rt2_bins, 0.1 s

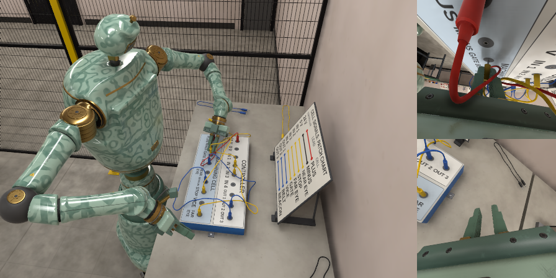R 478 -347 187, 68 18 -71, 66 -55 50, 22. L 359 135 82, 0 -72 -69, 100 0 0, 12. Base. Camera 743 -767 1024, -30 68 -67, 92 38 -2

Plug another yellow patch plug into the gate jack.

0 128 128 128 128 128 128 205 128 128 125 129 129 128 255 128 128 128
